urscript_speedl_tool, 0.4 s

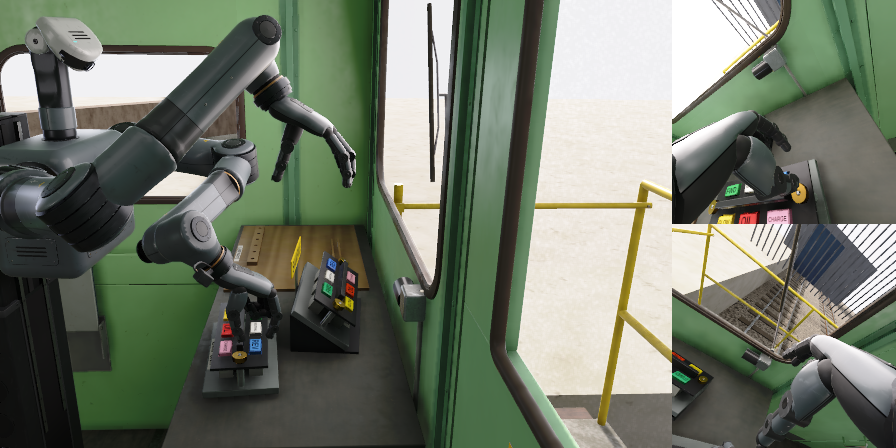R -38 226 947, 0 100 0, 100 0 -6, 96, tips 17 -13 122, 29 106 123, 6 107 125, -18 107 121. L -140 507 920, 0 100 1, -90 1 -43, 20, tips 16 -21 124, 26 -71 125, 6 -44 75, -13 -41 66. Base. Camera 639, 0 31 95, 100 -1 0

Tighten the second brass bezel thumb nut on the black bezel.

speedl(in_tool([0.000, 0.000, 0.000, 0.00, 0.00, 0.00]), a=5) # right
rq_move(0) # right
set_thumb([0.000, 0.000, 0.000]) # right
set_index([0.000, 0.000, 0.000]) # right
set_middle([0.000, 0.000, 0.000]) # right
set_ring([0.000, 0.000, 0.000]) # right
speedl(in_tool([0.080, -0.098, -0.072, 0.00, 0.00, 0.67]), a=5) # left
rq_move(203) # left
set_thumb([0.000, 0.000, 0.000]) # left
set_index([0.000, 0.000, 0.000]) # left
set_middle([0.000, 0.000, 0.000]) # left
set_ring([0.000, 0.000, 0.000]) # left
set_base([0.000, 0.000, 0.000])
